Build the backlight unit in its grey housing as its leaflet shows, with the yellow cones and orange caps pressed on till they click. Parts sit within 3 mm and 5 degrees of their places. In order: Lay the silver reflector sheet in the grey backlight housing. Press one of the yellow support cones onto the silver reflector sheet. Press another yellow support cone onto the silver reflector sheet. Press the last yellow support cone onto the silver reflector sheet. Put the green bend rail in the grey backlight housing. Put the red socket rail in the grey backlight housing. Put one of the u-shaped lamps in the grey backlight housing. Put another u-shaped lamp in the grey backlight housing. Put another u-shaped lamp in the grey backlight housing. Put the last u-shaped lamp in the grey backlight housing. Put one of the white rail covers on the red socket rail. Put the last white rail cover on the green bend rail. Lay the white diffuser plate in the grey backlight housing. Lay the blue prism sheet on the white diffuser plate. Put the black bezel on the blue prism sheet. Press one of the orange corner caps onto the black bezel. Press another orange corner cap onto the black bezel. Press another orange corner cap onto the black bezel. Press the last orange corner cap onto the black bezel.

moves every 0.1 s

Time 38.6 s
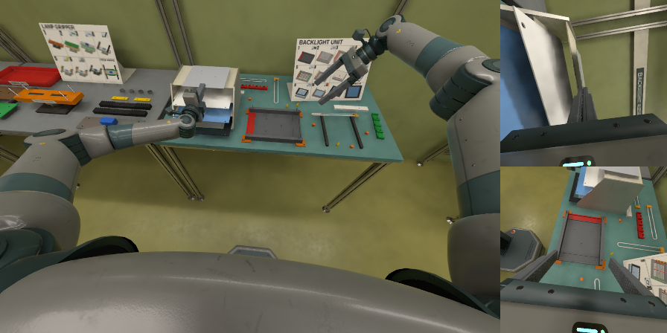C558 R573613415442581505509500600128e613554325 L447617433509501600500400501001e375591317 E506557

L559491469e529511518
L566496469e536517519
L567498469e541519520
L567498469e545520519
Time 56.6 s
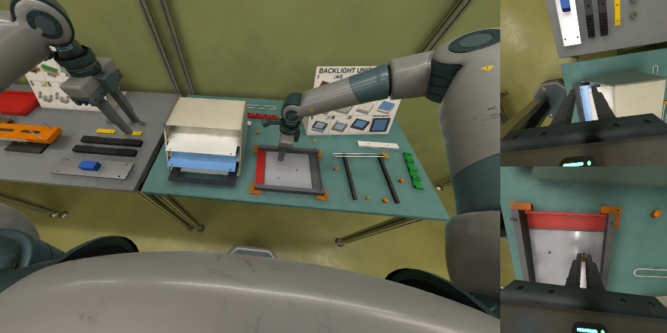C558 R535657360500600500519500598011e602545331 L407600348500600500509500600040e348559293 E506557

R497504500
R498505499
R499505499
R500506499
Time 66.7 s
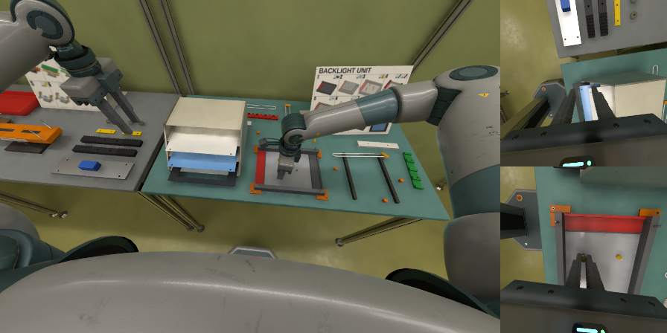C558 R532658337500600500519500598011e610558327 L407600348500600500509500600040e348559293 E506557

R498506499
R499506499
R500506498
R501506498
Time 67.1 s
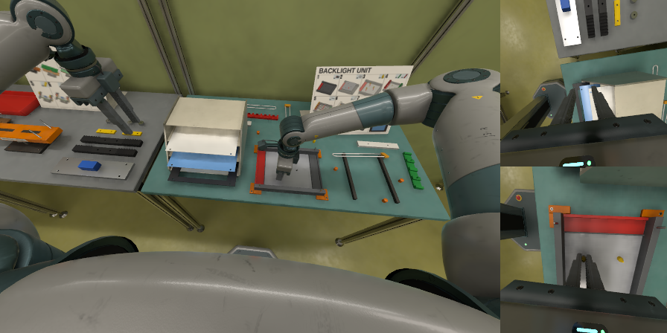C558 R532660337500600500519500598011e609559328 L407600348500600500509500600040e348559293 E506557

R501507499
R501507499
R501506499
hold
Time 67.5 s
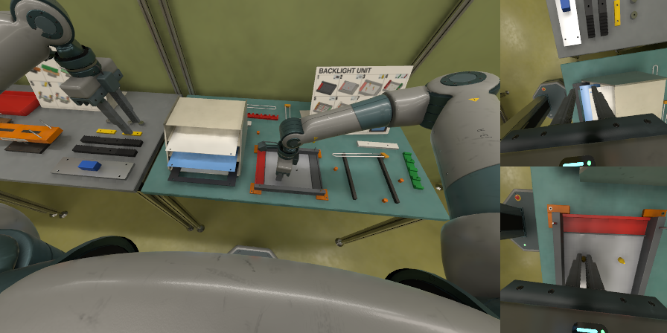C558 R532661337500600500519500598011e609561328 L407600348500600500509500600040e348559293 E506557

hold
hold
R501501498
R501500498500500500514
R501499498500500500510
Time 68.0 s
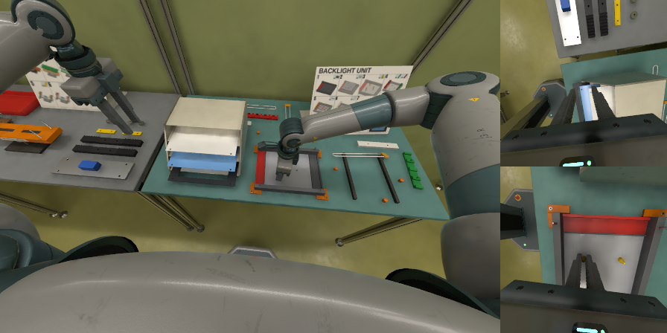C558 R532661337500600500519500598011e609561328 L407600348500600500509500600040e348559293 E506557

hold
R501498499
R501495499
R501482500
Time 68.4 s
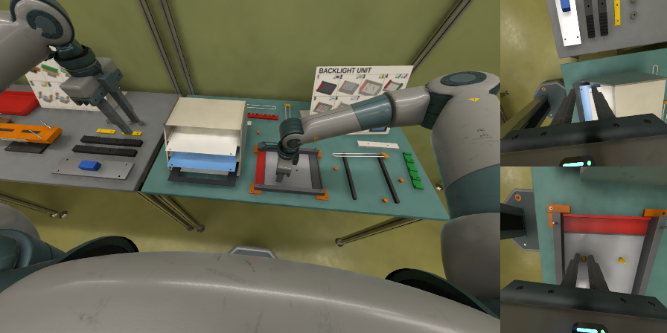C558 R532661337500600500519500598021e609561328 L407600348500600500509500600040e348559293 E506557

R503467502
R512456511500503500500
R524455522500507500504e518467490
R537467536500511500500
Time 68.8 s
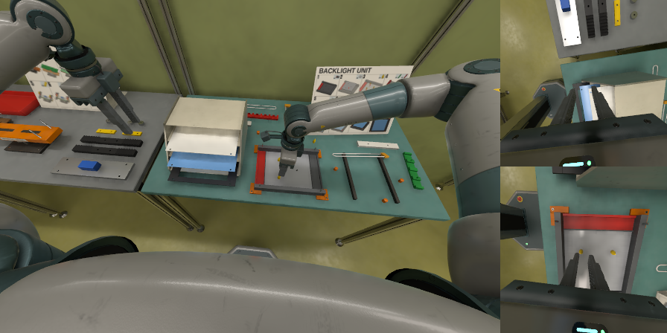C558 R535650340500600500522500598025e613553326 L407600348500600500509500600040e348559293 E506557

R546482546500514500500
R551494551499515500500
R553498554500516500505
R552499554500516500500
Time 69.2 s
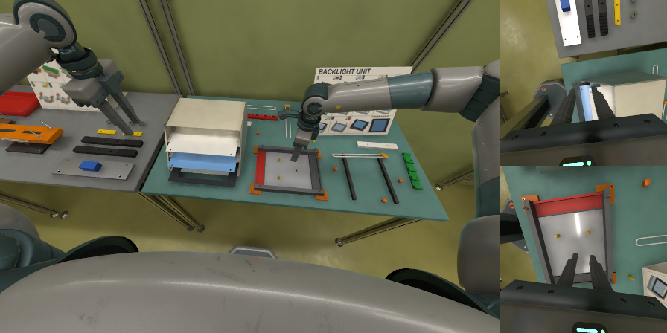C558 R549646356500600499537501593030e621550321 L407601348500600500509500600040e348560293 E506557

R552499553501516500500
R553499553500516500500
R553500553501516499504
R553501553501516499500e496505503 Le501500502
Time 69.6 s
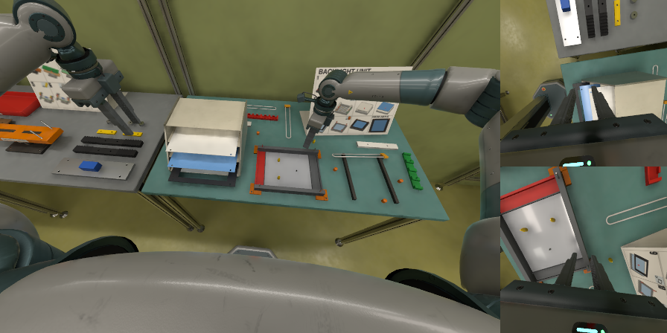C558 R564646372500600499551501586034e625552318 L407601348500600500509500600040e348560293 E506557

R550505550501515499500
R538515538501511500500
R523525523
R510524510
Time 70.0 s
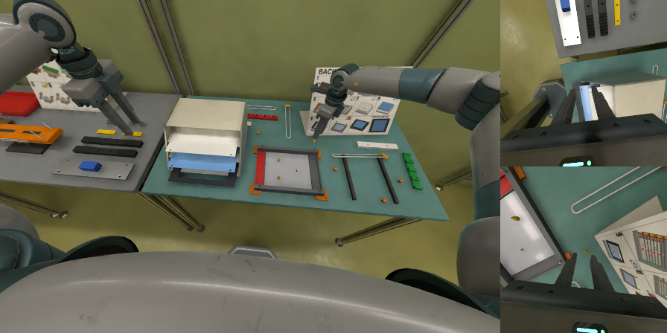C558 R579649387500600499564501577034e623556320 L407601348500600500509500600040e348559292 E506557

R503515503501501499500
R501505500
hold
hold
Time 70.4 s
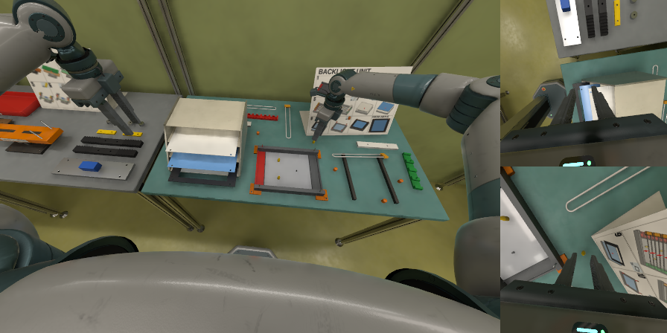C558 R580654389500600499565501576034e622558320 L407601348500600500509500600040e348559292 E506557

hold
R500509499
R499519500501500501500
R499527499
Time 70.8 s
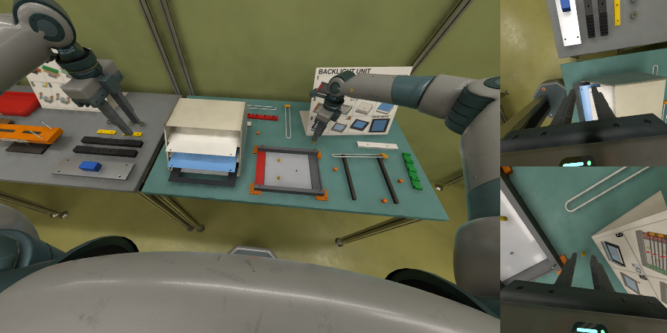C558 R580656389500600499565500576034e622559321 L407601348500600500509500600040e348559292 E506557

R499526499
R500517499501500500500
hold
hold
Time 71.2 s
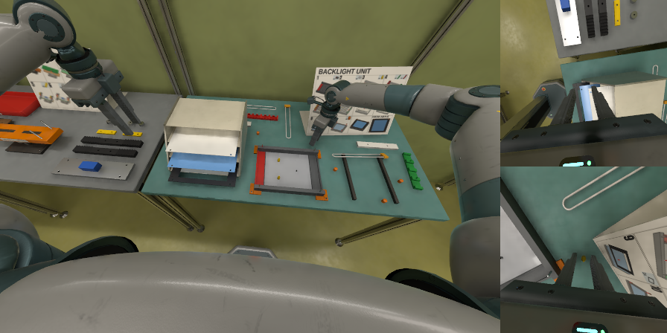C558 R580663389500600500565500576034e621564321 L407601348500600500509500600040e348559292 E506557

hold
hold
R501499499500500500473
hold
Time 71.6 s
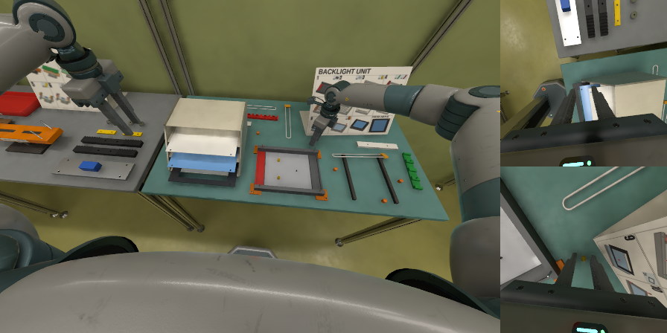C558 R580663389500600500565500576028e621564321 L407601348500600500509500600040e348559292 E506557

hold
R500499499
hold
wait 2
R500485499
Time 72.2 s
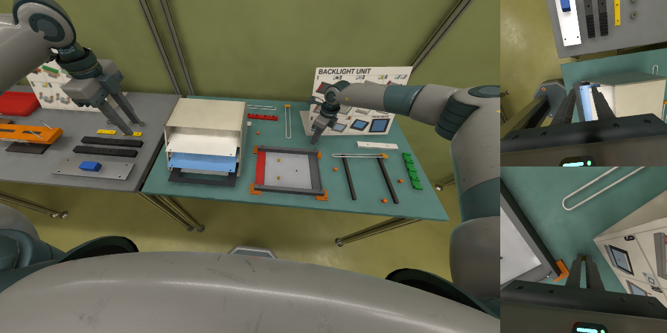C558 R580663389500600500565500576011e621564321 L407601348500600500509500600040e348559292 E506557

R499470497500499500500
R494455488500496500500
R488451476500492500500
R479461461500487500500
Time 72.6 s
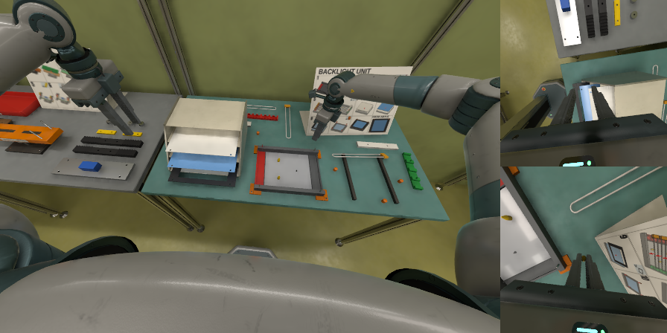C558 R579654387500600501564500577011e624557319 L407601348500600500509500600040e348559292 E506557

R472476450499483500500
R467490442499480500500e510487492 Le502501504
R465496439499479500500e506491495
R464499438499478500500e504492497 Le502505504
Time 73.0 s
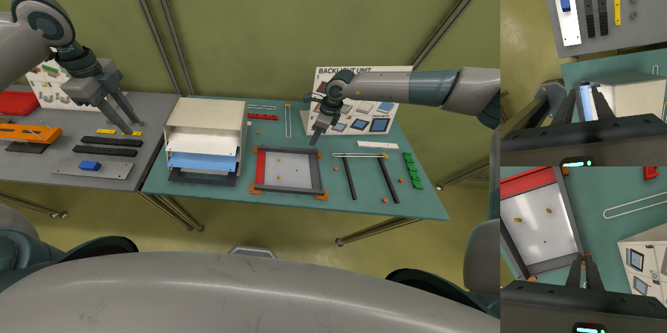C558 R568645370501600501545498589011e629550316 L407600348500600500509500600040e348558293 E506557

R464500438499479501500e501497499
R467508443499480501500e496503503
R472516450499483501500
R481527465499488500500
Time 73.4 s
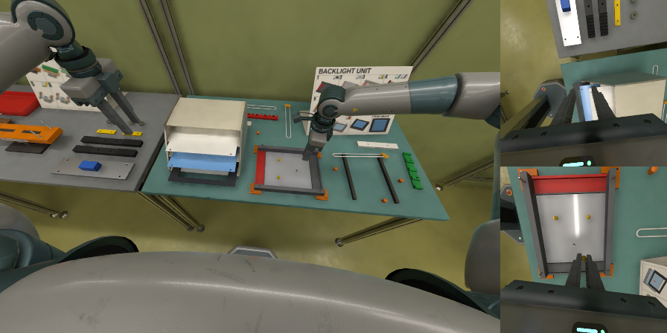C558 R557648352500600501524499597011e629550316 L407600348500600500509500600040e348560293 E506557

R489532479
R496525491
hold
hold
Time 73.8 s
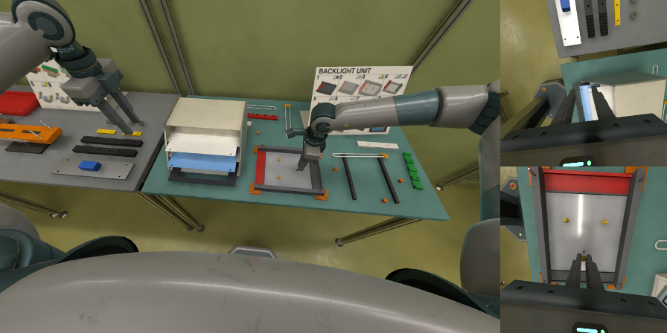C558 R555656346500600500519500598011e627556317 L407600348500600500509500600040e348560293 E506557

hold
hold
R501500499
R500501499
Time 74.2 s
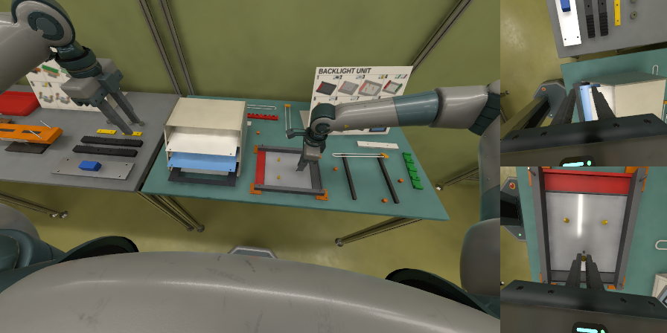C558 R555656346500600500519500598011e627556317 L407600348500600500509500600040e348560293 E506557

R498503500
R497504500
R496504500
R496505499
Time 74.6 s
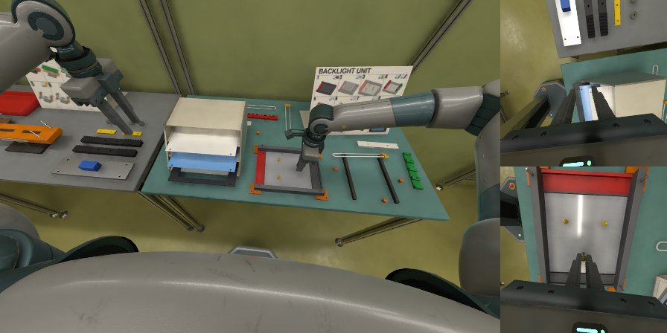C558 R554657347500600500519500598011e626557317 L407600348500600500509500600040e348560293 E506557

R497505499
R498506499
R500506499
R500507499
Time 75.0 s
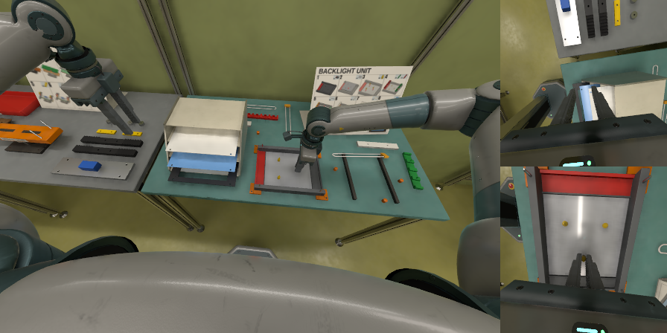C558 R553660347500600500519500598011e625558318 L407600348500600500509500600040e348560293 E506557

R501507499
R501507499
R501507499
R501505499
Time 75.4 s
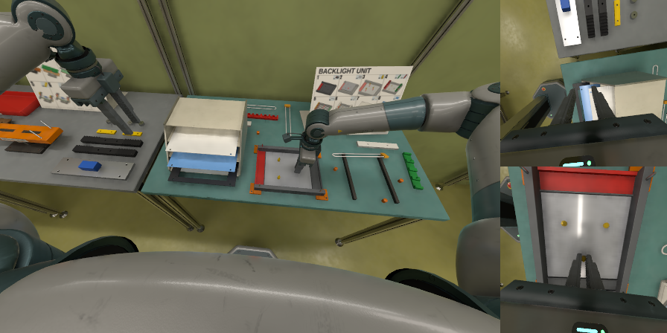C558 R553662347500600500519500598011e625560318 L407600348500600500509500600040e348560293 E506557

R501505499
hold
hold
R501503499
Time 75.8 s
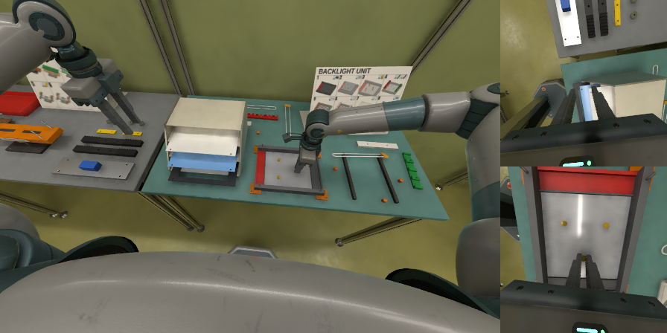C558 R553662347500600500519500598011e625560319 L407600348500600500509500600040e348560293 E506557

R501501499500500500514
R501500499500500500510
R500499499
hold
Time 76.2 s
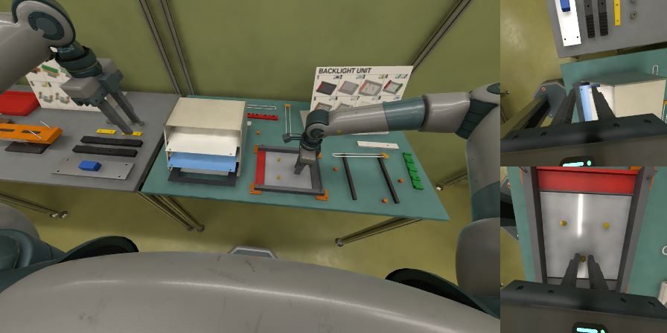C558 R553662347500600500519500598021e625560318 L407600348500600500509500600040e348560293 E506557

R500495498
R501483499e501489500
R504469499500501501500e505479497
R516457500500505501500
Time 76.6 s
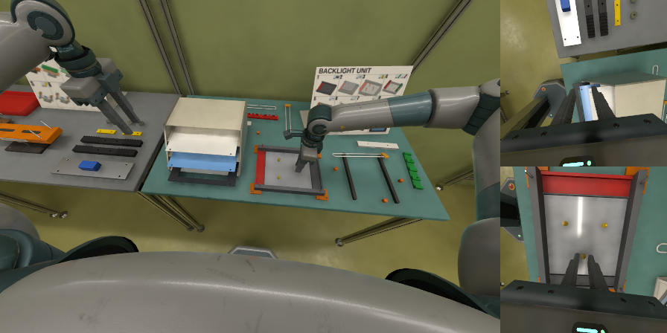C558 R553656347500600500519500598021e626557318 L407600348500600500509500600040e348559293 E506557

R531455499500511500505
R550467499500517500500
R563482499500522500506
R571494499499525500500e543497456
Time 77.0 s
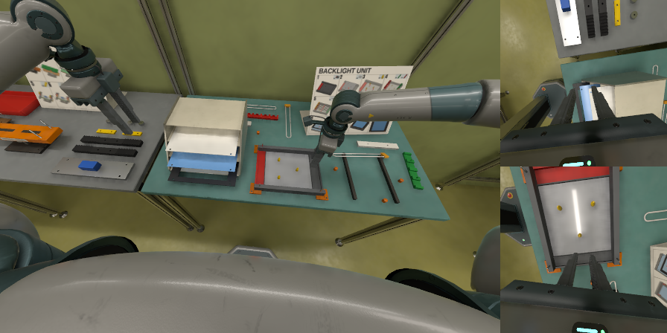C558 R566646347500600501534500594029e637550309 L407600348500600500509500600040e348559293 E506557

R573498500499526500503e538498457
R573499499500526500500e536499455
R573499499500526500503e533501455
R573499499500526500500e529501457
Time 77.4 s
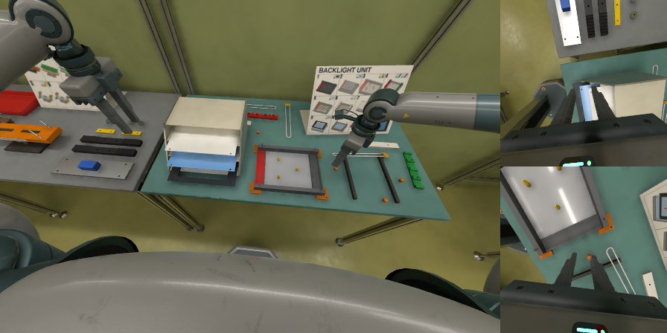C558 R592645347499600500563500578035e649549294 L407599348500600500509500600040e348559293 E506557

R573499499500526500503
R573500499500526499500
R574500499500526499503
R573500499500526499500
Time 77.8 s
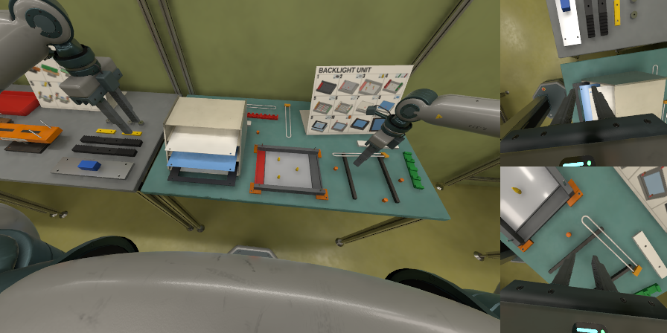C558 R616645348499600500583501556041e657550280 L407599348500600500509500600040e348559293 E506557

R573499499500526500503e513501471
R573499499500526499500
R573499500500526499503
R572499499500526499500
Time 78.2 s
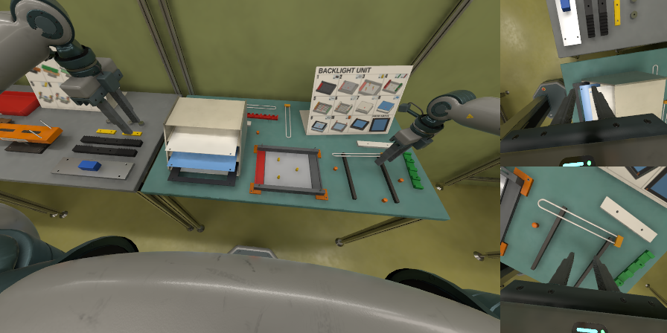C558 R640646348499600500596501529047e661551271 L407599348500600500509500600040e348559293 E506557

R572499499500526499500
R572499499500526500500
R573499500500526499506
R573500499500526499500e498503503
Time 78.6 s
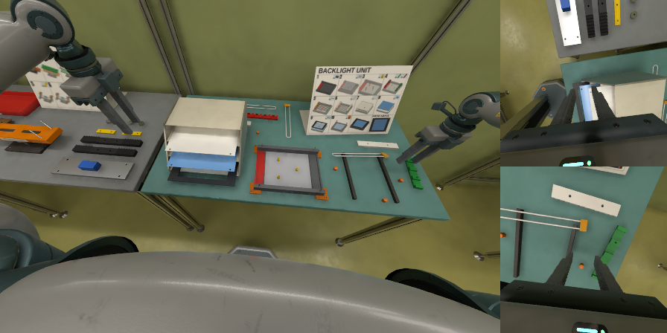C558 R663646348499600500600501500053e663553267 L407599348500600500509500600040e348559293 E506557

R569502500500525499500e497503509
R552512500501519499500e496506512
R532522500501512499500e495509512
R514522499
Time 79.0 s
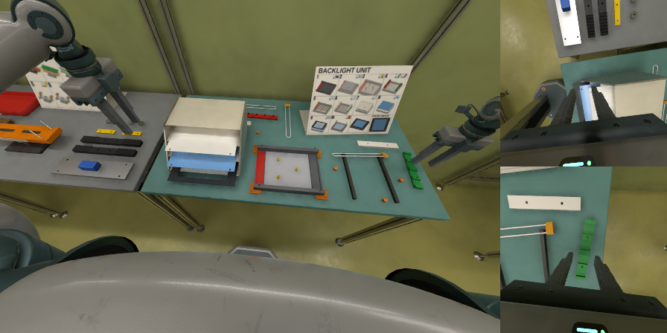C558 R680650349499600500598501479053e662554269 L407600348500600500509500600040e347560293 E506557

hold
R501504499
hold
hold
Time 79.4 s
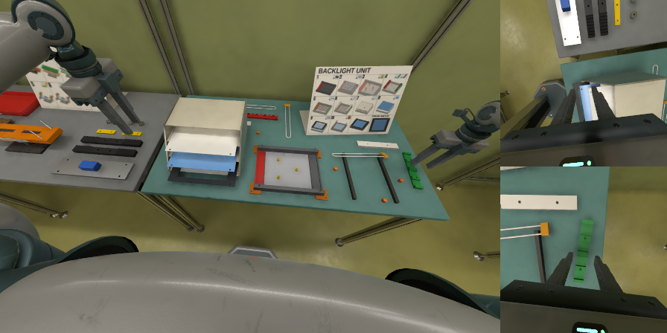C558 R681653349499600501598501479053e662556270 L407600348500600500509500600040e348560293 E506557

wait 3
R498498500
hold
R498498499
hold
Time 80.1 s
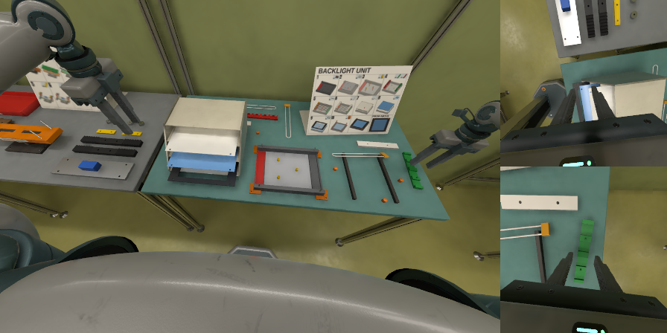C558 R680653349500600501598501479053e662556270 L407600348500600500509500600040e348559293 E506557

hold
R499499499
hold
R499504499500501500500
R499514499
R498522499499501500500
